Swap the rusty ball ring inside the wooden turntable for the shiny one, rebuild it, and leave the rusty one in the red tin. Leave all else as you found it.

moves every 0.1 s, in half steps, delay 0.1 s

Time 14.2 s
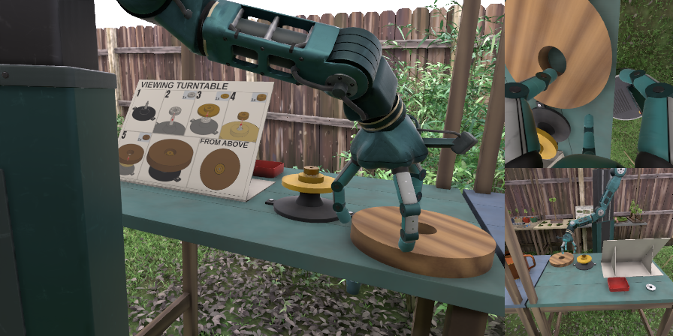C513 R550545369515598511416518448106t500438653i553531653m447530652e468467369

R489486528497500501500t500505500i496497500m505497500
R477472557494500504500t500510500i491495500m510494500
R466464579493500508500t500510500i490494500m511494500
R465460587492500510500t500508500i490494500m511494500
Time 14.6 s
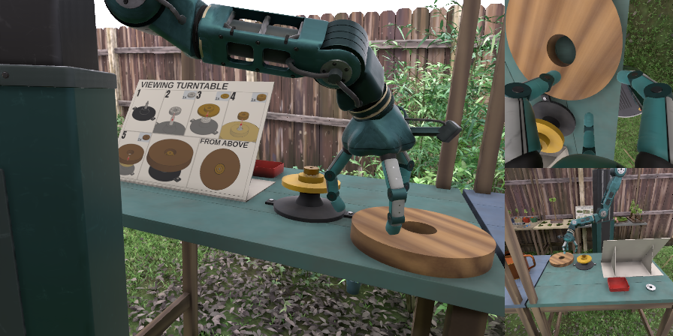C513 R547540379512599507416514448089t500447653i546527653m455526652e461470375

R463458591494500510500t500505500i490494500m511494500
R463460591494500510500t500506500i490494500m510494500
R462468593494500510500t500510500i489494500m510494500
R463478595494500510500t500512500i490494500m504498500
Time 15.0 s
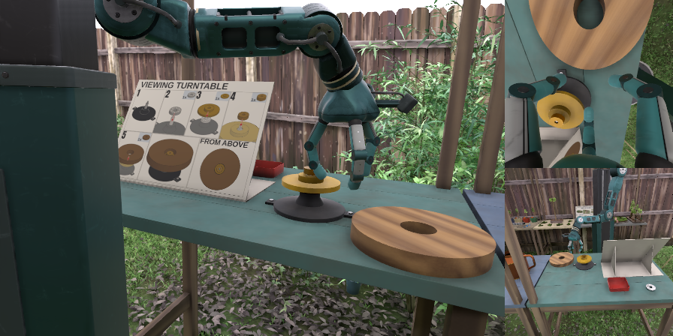C513 R539531398505600502415505447066t500455653i535520653m467519652e455472381

R462488593495500511500t500512500i495497500m504498500
R467496586495500511500t500501500
R472508569496500509500t500506498i490494497m511494497
R480518548498500506500t500503500i499499500m501499500
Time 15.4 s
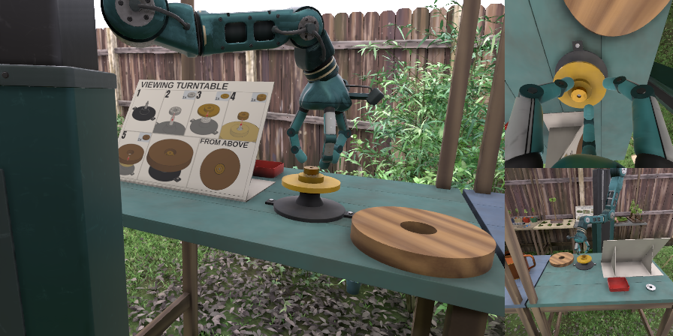C513 R532531416498600498415497447052t500463652i528516652m471517652e456472387

R490528524t500506499i494496498m505497499
R497530507t500514496i486492494m514492495
R500522500t500500501i503502501m498501501
Rt500497501
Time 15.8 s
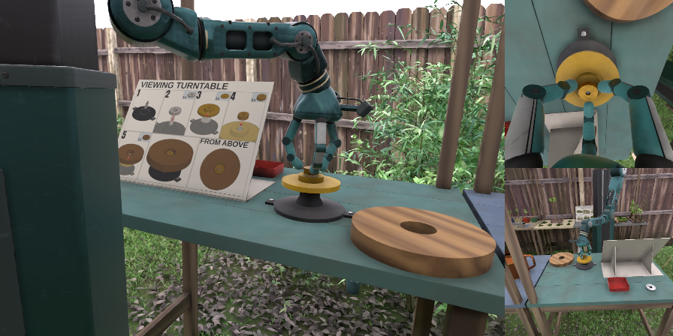C513 R531536419497600498415496447029t500475650i518511649m480511649e456472388

Ri511506504m490505504
Ri505503501m495503501
Rt500502500i497498500m502499500
R500500500500498500500t500509501i491495500m508495500
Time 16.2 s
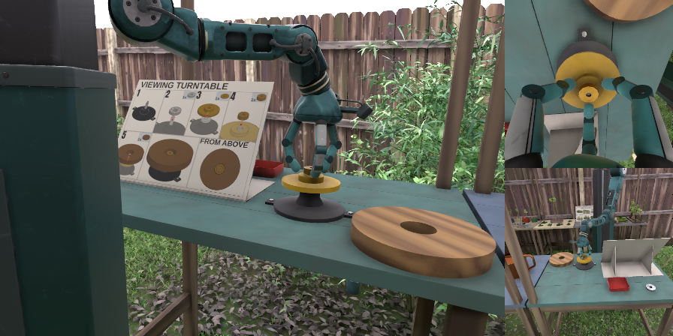C513 R531536419497600498415496447048t500468652i528516653m472516653e456472388

R501498498500496500500t500511500i489494500m511494500
R501498498500492500500t500512500i489494500m511494500
R500500500500486500500t500507499i495497499m506497499
R500500500500470500500t500507496i492495495m510494494
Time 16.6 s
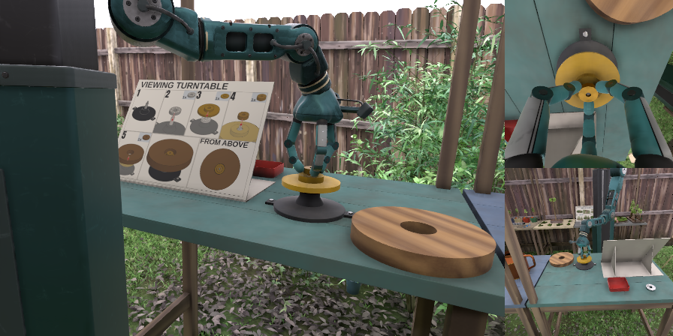C513 R531536419497600498418496444028t500478653i518510653m479512654e456472388

R498500499500450500500t500515492i481489488m521488487
R498500499499422502500t500518490i478488485m523487485
R500498500499400502500t500519490i478488486
R501498503500388500500t500523488i476486484m523487485
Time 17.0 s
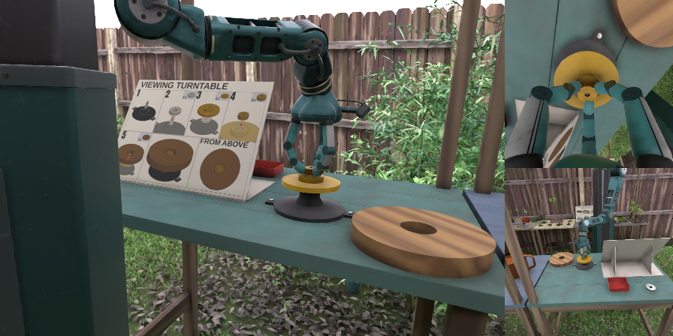C513 R531536419498600496450495414024t500478652i516509651m483510651e459471388

R499498502500386500500t500525486i474485482m526485483
R499498502500386500500t500523487i476485483m524486484
R497498501499386502500t500525487i475485482m525485483
R498498499499388502500t500526486i473484481m527484482
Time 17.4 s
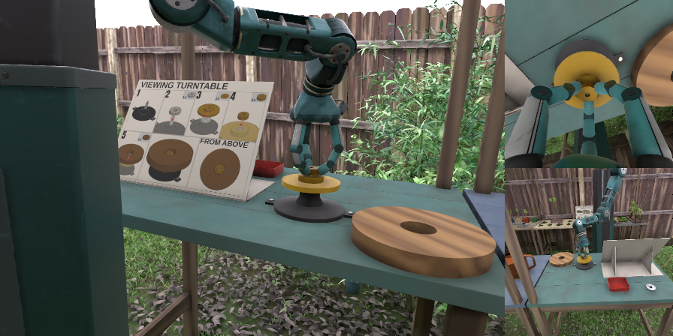C513 R531536419502600496530495405023t500478651i516509651m483510651e470466389

R498498499499388502500i473483480m526484482
R496496498499388502500t500525487i473483481m526484482
R496496498499388502500i474483480m526484482
R497496497498388499500t500525486i474483480m526484482
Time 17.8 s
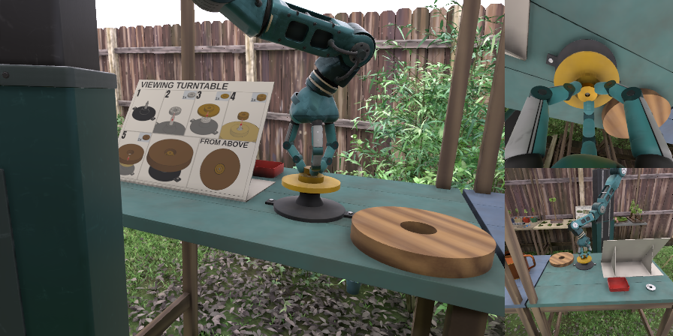C513 R531536419504600498590495457023t500478652i516509651m483510651e484456394

R497496497498388499500t500526486i474483481m526484482
R497496497498388499500t500525486i474483480m526484482
R498496495498388499500t500526486i474483481m526484482
R498498495498388499500i474482481m526483482
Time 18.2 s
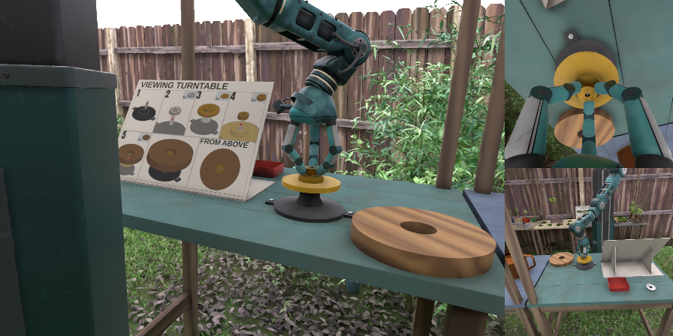C513 R531536420504600502593495537023t500478651i516509651m483510651e490448402

R498498495498388499500i474482480m526483482
R500498494498388499500i474482481m526483483
R500498494499388497500i474482481m526483483
R500498494500386496500i474482481m526483483
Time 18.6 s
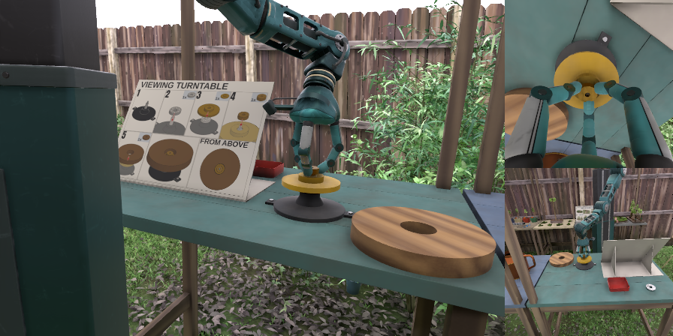C513 R531536420500600505527496596023t500478651i516509651m483510651e480455405

R502498494500388496500i474482481m526483482
R502498494499388497500i474482481m526483482
R504498495501386498500i475482481m526483482
R504498495502386496500i475482481m526482482
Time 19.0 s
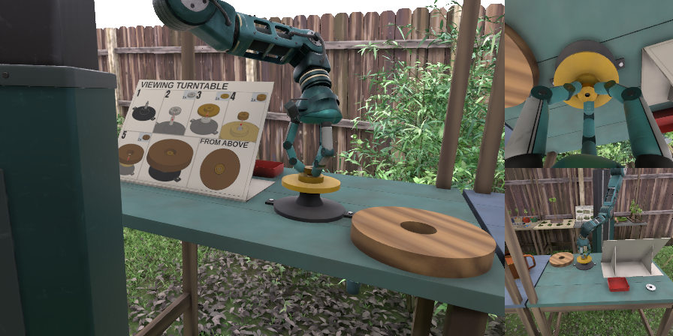C513 R530536420496600503448495585023t500478651i516509651m483510651e467465400

R504496495502394496500i475481481m525482482
R506496496502432496500i475481481m525482482
Ri475481481m525482482
R505496498502496496500i475481481m525482482
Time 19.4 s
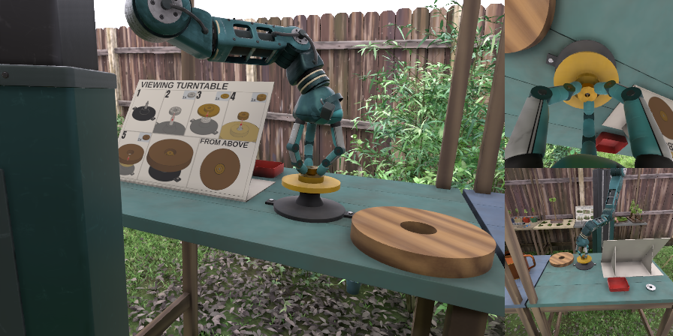C513 R530536419495600501413495549023t500478651i516509651m483510651e460469395

Ri475481481m525482482
Rt500520490i481485487m520486488
R505496498501502498500t500507497i493495496m507495496
R505498498501504498500t500499500i501500500m499500500
R505498498501510498500t500499500
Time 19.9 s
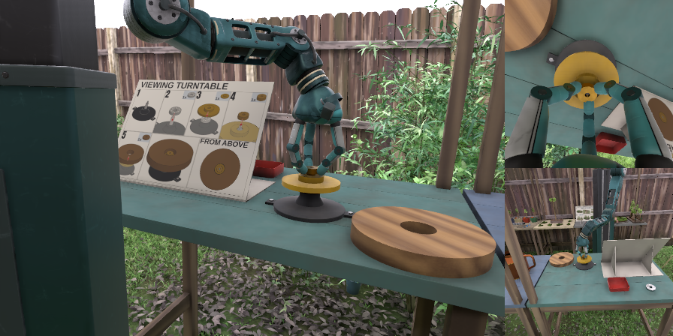C513 R530536419496600501413496549025t500478652i516509651m482510651e460469395

R505498498503516499500t500498500i501501500m499501500
R504498500503532499500t500498500i502501500m499500500
R503498499501552498500t500494500i507504500m496502500
R502498501501582498500i507504500m495503500
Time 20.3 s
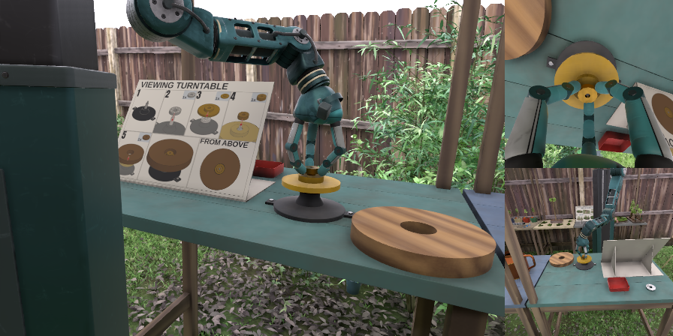C513 R530536419496600502420495560030t500476652i518510651m479512652e462468396

R502500501501606498500i506504501m495503500
R504500502501616498500
R502498501500618500500t500499501i502501501m499501501
R500498500500618500500
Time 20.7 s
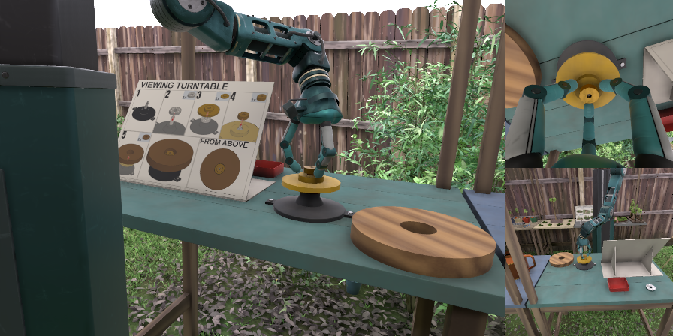C513 R531536419500600505488495599043t500470652i525514652m473515652e475460403

R500498500500618500500
R500498500502618501500m501500500
R500498500502618501500
R500500500502618501500
